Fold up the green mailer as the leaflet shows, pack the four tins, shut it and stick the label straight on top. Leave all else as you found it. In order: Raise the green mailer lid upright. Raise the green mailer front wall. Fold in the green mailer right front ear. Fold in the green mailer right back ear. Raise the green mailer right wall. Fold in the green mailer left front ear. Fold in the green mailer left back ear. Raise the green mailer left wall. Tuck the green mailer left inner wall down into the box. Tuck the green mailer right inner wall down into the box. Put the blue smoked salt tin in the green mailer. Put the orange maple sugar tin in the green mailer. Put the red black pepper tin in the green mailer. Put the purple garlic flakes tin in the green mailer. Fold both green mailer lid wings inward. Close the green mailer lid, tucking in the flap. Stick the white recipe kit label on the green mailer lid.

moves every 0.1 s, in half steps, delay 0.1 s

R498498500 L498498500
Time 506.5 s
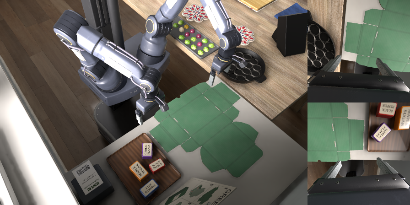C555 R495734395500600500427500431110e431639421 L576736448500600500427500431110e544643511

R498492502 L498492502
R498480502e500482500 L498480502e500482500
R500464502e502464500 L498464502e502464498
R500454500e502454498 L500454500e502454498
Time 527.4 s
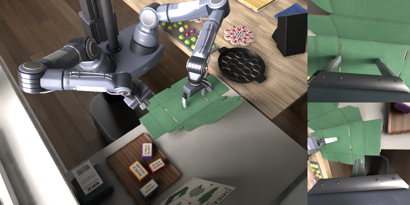C555 R491741420534593517427537442000e400662397 L548761433507599492420500439109e573679506

R497516603470506513500e604426537
R504532595470504513500e631450529
R514548577472504510500e653486518
R527566560475504509500e664518512
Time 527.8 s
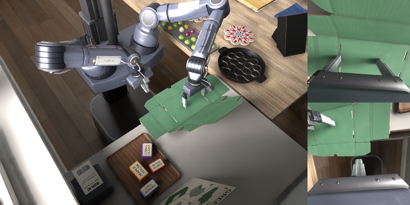C555 R491747440524597494423516438000e427652404 L548761433507599491420500439109e573679506

R533578540481504506500e656544514
R537586529482504504500e645558518
R534580525482502504500e628562526
R522552518
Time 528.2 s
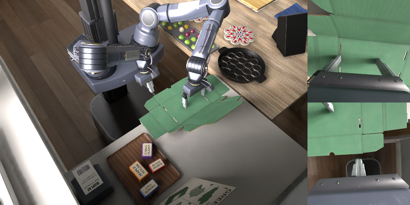C555 R498764448520596479421503439000e457663408 L548761433507599491420500439109e573679506

hold
R498500500
R498498500500500500500
R502500498
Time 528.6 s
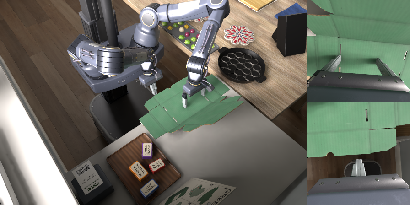C555 R500768450519595476421500439000e461665409 L548761433507599491420500439109e573679506

R513498485500502500500
R523496475
R520486477498502498500
R511474485495502495500
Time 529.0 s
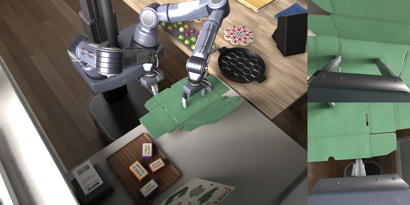C555 R503768446519595475420500440000e459664408 L548761433507599491420500439109e573679506

R508456490490500492500
R513444483483500489500 L503520503
R518440478481500486500
R522442471483500485500
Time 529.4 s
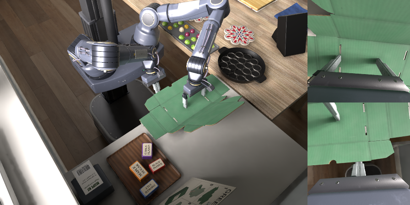C555 R505759443524592468420500440000e456657411 L549761432507599491421500439110e573679506

R527452464487500488500
R530464457491500494500e478490494
R535480452
R536498449
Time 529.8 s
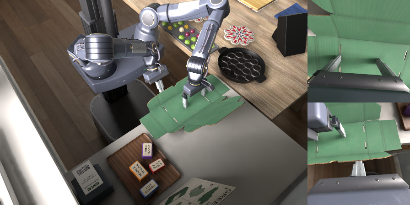C555 R510750436529587461420500440000e451654411 L549761432507599491421500439110e573678506

R534516450
R530524457
R519520473
R503506495
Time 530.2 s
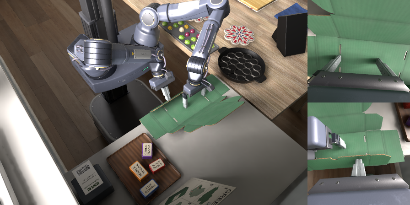C555 R517753427530587460420500440000e452657408 L549761432507599491421500439110e573678506

R478486529
R452474561
R434486572504500499500e489476517
R427506559510498498500e482490500
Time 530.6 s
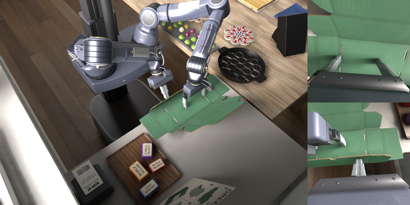C555 R511750435530587460420500440000e451653412 L549761432507599491421500439110e573679506

R439514531522496497500
R458510505532494495500
R471508490538494494500
R473508489540492496500
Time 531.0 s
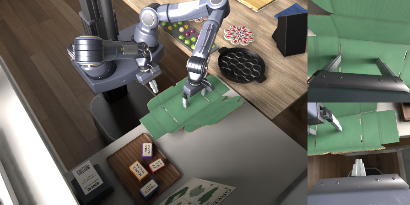C555 R500753440533591477422513439000e436653405 L549761432507599491421500439110e573679506

R473506489540492496500
R473506489540492496500
R475504489538492494500
R477504489536494494500e411550468
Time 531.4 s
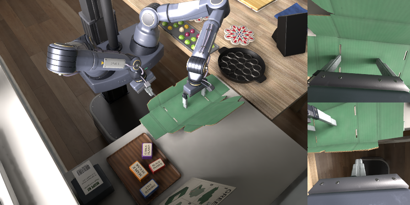C555 R495754438536593502425530441000e420655401 L549761432507599491421500439110e573679506

R484502493523496495500
R494500499
hold
hold
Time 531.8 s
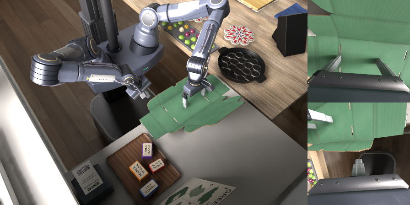C555 R492754436539590519428543445000e408662396 L549761432507599491421500439110e573679506

hold
hold
R500500500
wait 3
R500504463
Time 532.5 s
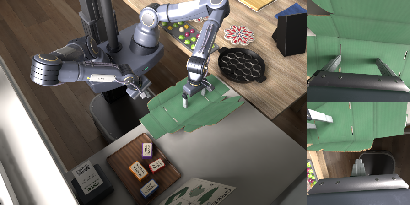C555 R492754436539590519428543445000e408662396 L549761432507599491421500439110e573679506

R503506428500498500500
R518498421
R537488433e500532482
R555480451e527526482
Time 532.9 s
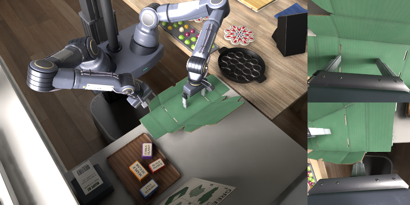C555 R496754421539590520429543444000e404669393 L549761432507599491421500439110e573679506

R567478471e548518486
R570482501e564506492
R569490526e573500497
R556502549e572496501
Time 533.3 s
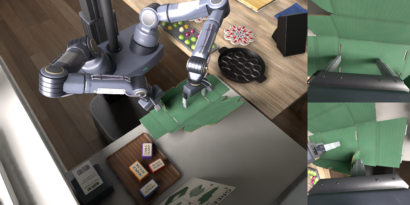C555 R510751420538590520429542444000e416671391 L549761432507599491421500439110e573679506

R546512560e566496504
R523512540
R504502509
R477490468
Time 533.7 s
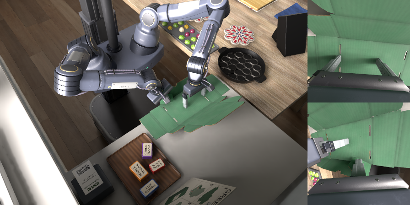C555 R516753428539590519429543444000e425671391 L549761432507599491421500439110e573679506

R455484434
R449490415498500498500e421514494
R456502409495500497500e431522494
R472510406493502495500e447526493
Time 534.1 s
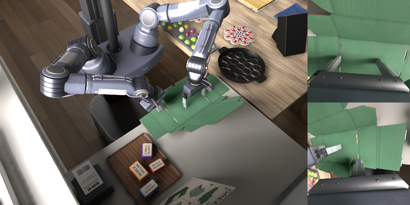C555 R506751411540590518429543444000e410673390 L549761432507599491421500439110e573679506

R487510401493502495500
R504510395493502495500
R523510399495502497500
R541508407e535544482
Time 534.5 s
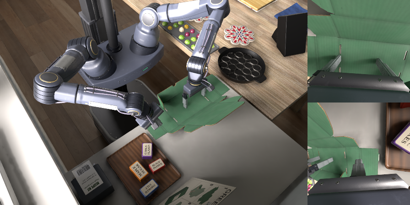C555 R507753390543589514430543443000e407680388 L549761432507599491421500439110e573678506

R555508413e555546482
R563508421e566544486
R566508435e574540490
R567508479e571524497
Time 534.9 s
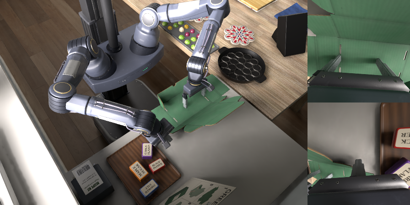C555 R519755373543589514430542443000e420689385 L549761432507599491421500439110e573679506

R561506526e554506503
R522496557e511486504
R479488566
R455480565
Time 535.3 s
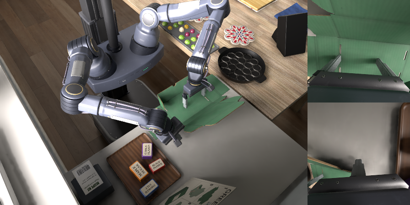C555 R525755381543589513430542443000e423687386 L549761432507599491421500439110e573678506

R455478569
R479478576
R510478576e510472510
R541484569e542486507
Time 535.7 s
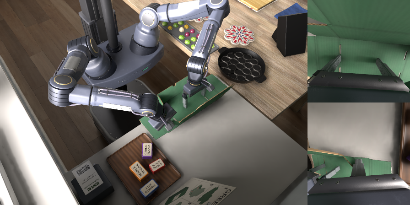C555 R520750396543589513430542443000e419678388 L549761432507599491421500439110e573679506

R561498554e562500505
R572516532e574516503
R569528516e570528501
R544522507e545524501
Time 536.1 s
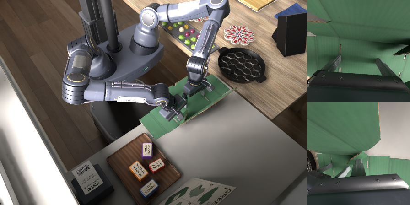C555 R534753404543589513430542443000e433680389 L549761432507599491421500439110e573678506

R511506502
R462482494
R425468485498500498500
R405472477492502502500e413462502
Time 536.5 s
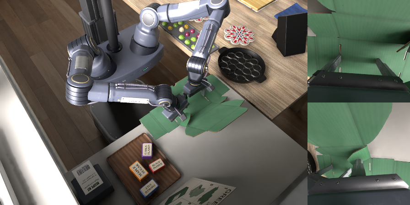C555 R528751403543589512430542443000e427678389 L549761432507599491421500439110e573678506

R404488473487502507500
R402498482480504512500
R407502495473504516500
R408504508469506517500
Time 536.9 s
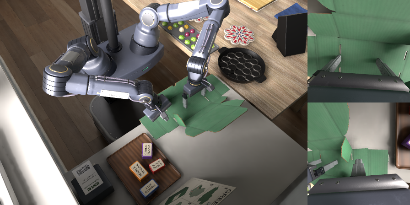C555 R508749399537593498426528439000e414666393 L549761432507599491421500439110e573678506

R407508516468506515500e477430546
R411518533472506512500e488446539
R419528550473506508500e502460530
R426534563475504507500e520476516
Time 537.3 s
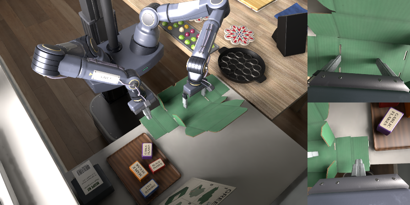C555 R489753405528593477421509439000e411653402 L549761432507599491421500439110e573678506

R433534561478504505500e529498502
R461520537486502503500e523504495
hold
hold
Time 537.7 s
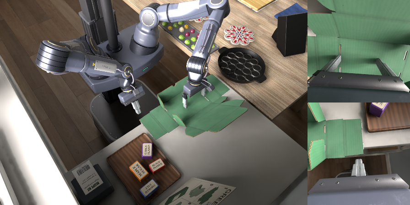C555 R480758414526590466421500439000e416653402 L549761432507599491421500439110e573678506

R500500500
R500504500500500498500
R505520493490500492500
R513536483481500488500
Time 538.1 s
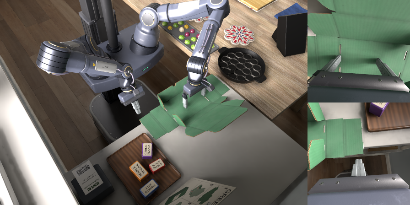C555 R480760413528589464420500439000e417655400 L549761432507599491421500439110e573678506

R518542480481500486500
R518538478485500487500
R514524481
R509502486497500497500
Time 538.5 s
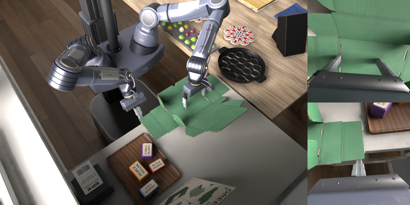C555 R484767409535582455421501439000e422666393 L549761432507599491421500439110e573678506

R502472491509498494500
R497450495522494489500
R500444498530492489500
R507448503533490491500
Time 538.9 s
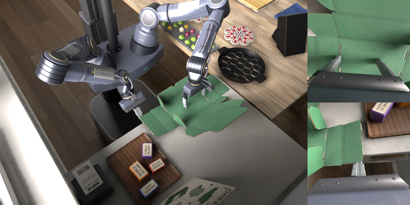C555 R484760408541585468423513437000e410656400 L549761432507599491421500439109e573678506

R514450507532490489500
R516450509532492487500
R522452509528494488500e466474534
R528452508526494486500
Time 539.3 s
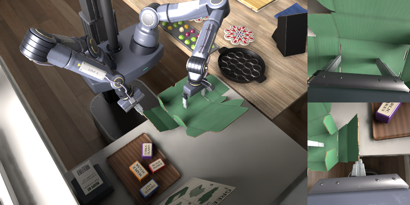C555 R487750410548587490428532438000e402646410 L549761432508599491421500438109e573678506

R531454512526492488500
R540448514529492492500
R547442521531490493500
R555446529531490493500
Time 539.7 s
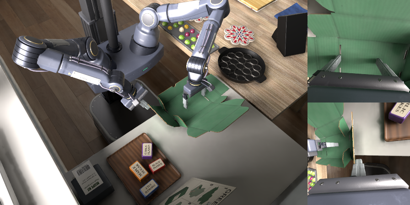C555 R494740413552584511434548442000e394655404 L549761432508599491422500438109e573679506

R561454538527492494500
R565470543522494495500
R565484547517496492500e551528469
R563500548514498489500e549532469
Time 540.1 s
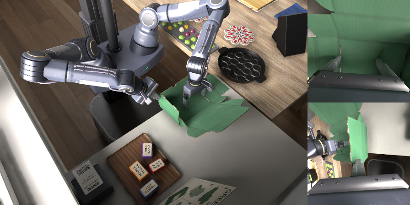C555 R506734420554580526438559448000e399661399 L549761432508599491422500438109e573678506

R554512542512498487500
R535510527508500490500
R508502509
R469492478498500500500
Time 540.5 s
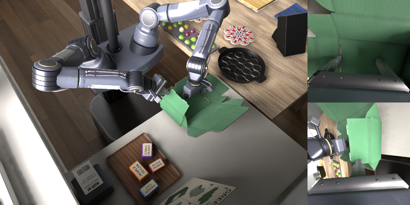C555 R515735427560574532443567452000e407666394 L549761432508599491422500438109e573678506

R435490453497500503500
R418502442497500503500
R416516440495498503500e417526514
R416524442485490507500e430520515
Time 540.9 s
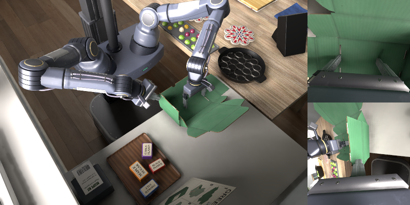C555 R499736415558576530442564450000e391669396 L549761432508599491422500438109e573678506

R418524444478484511500e445504522
R435502453474480512500e466486524
R457474462474478512500e486474521
R477444470474476514500e506462519
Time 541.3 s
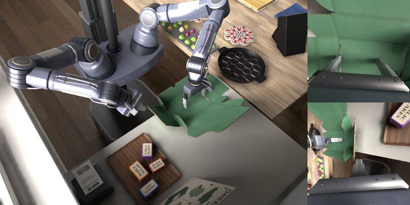C555 R486736405548584523446550432000e382667401 L549761432508599491422500438109e573678506

R491434479478476513500e517462515
R500452490488484509500e516474509
Re507490503
hold
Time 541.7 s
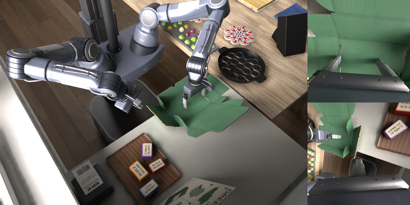C555 R485727401540589519451539422000e385662403 L549761432508599491422500438109e573678506

R500500502
R503500503498498500540 L500512508504504499460
R516500509495486503540 L500478508504504499460
R532498514489474506540 L500436508503504497460e492470510
R538498516485468507540 L499404504e488456519
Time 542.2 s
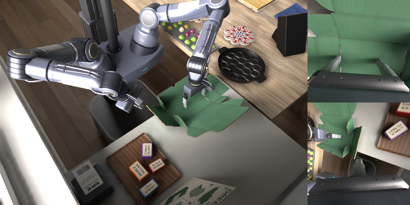C555 R487727402538590520456536418013e390662401 L549757433508599492421501439109e572675507

R538498516485466507540 L501402512498500502460e488454531
R538500516486466509540 L508422535494500509460e498464566
R543498517486466509531 L518442564487500517460e506478605
R543500517486466509500 L522468585485498524460
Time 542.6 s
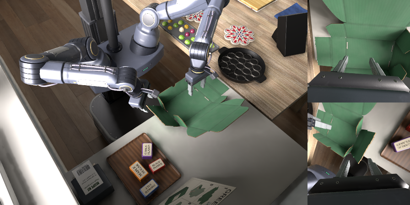C555 R495727405527595518476525406070e404663396 L550739438504599489420496439052e571667522

R538500516486468509500 L522482591483498526460
R538500514487468507500 L520490592483500526470e494520636
R538502514487466507500 L513494591483500524500e488532634
R540506514487466507500 L492510588485500524500e481536623
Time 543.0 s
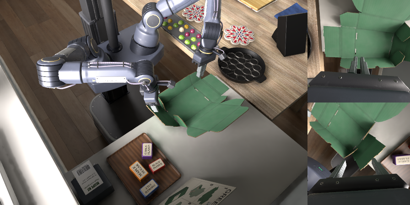C555 R503727408518597515496516401080e414664394 L554735454488597478423477440001e571668544

R538510514487466507500 L468528580488500519500e477536601
R538516514489466506500 L455544567491500514500e478536580
R538522516489466506500 L456556554494500509500e484538561
R538528516491466506500 L480566533497500505500e497538535
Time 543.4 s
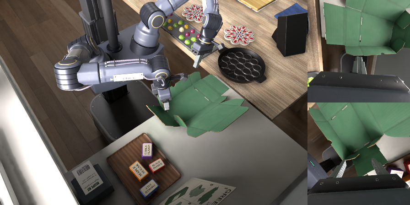C555 R513730412509599509524507403080e432668394 L548742472474591468428460444000e565678570

R539532518491464506500 L502570518498500502500e508542510
R538536516491464506500 L508548509
R538536516491464504500 L503516503
R534546517493466504500e557536506
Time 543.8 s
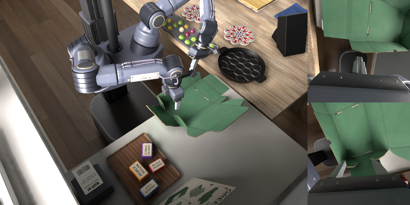C555 R522737415502600504548502412080e445673396 L548754476472590467428458445000e566683572

R530558514495470503500
R518572508497482503500
R507580503
R498570500e509536492
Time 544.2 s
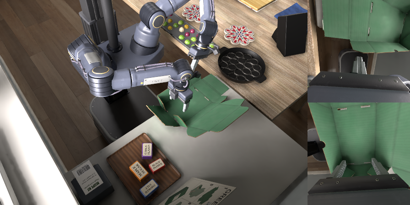C555 R527751418499600501563501422080e453681396 L548753476473590467428458444000e566683572

R496554501e504534491
R498544500
R498534498
R498522500
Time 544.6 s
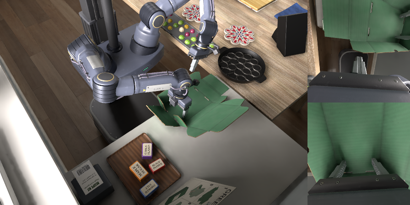C555 R527761418500600500563500422079e454685395 L548753476473590467428458444000e566683572

R496522501
hold
hold
hold
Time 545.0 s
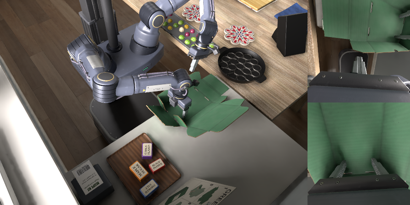C555 R527761418500600500563500422079e454685395 L548753476473590467428458444000e566683571

hold
L500498500
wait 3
L522504479
L547508459500502500500
L552498446e532522448
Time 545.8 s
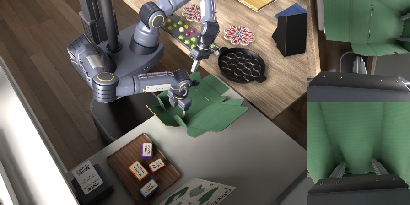C555 R527761418500600500563500422079e454686395 L553754472473590467428458445000e569685567

L543484442e528512449
L521478436e526504439
L498480433
L472484436
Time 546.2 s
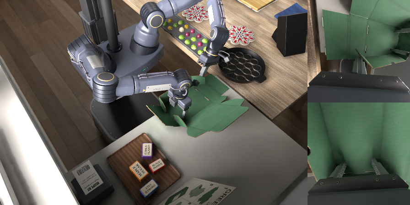C555 R527761418500600500563500422079e454685395 L558751459472590468428458445000e574686555

L452490447
L438504466e507492458
L434514479e507502468
L457512491
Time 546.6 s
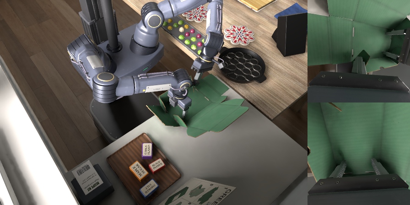C555 R527761418500600500563500422079e454686395 L547752451473590467428458445000e577685545

L489502498
L537490512
L577482524
L598488526498500498500e493516544
